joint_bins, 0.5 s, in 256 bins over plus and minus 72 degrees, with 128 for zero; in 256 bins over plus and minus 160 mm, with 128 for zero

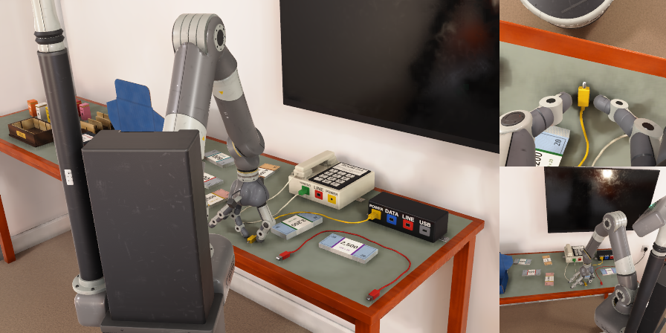R joints 13 23 -2 130 -8 31 -85, 449 -101 27, 0 -1 -100, 45 89 -1, 29, tips 0 -27 176, 30 125 157, 0 25 178, -30 124 157. Torso joints 671. Base. Camera -1084 -354 905, 91 15 -40, 14 -99 -5

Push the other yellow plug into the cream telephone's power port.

128 130 128 128 128 127 128 36 128 131 128 128 128 128 128 125 128 128 128 128 128 128 128 128
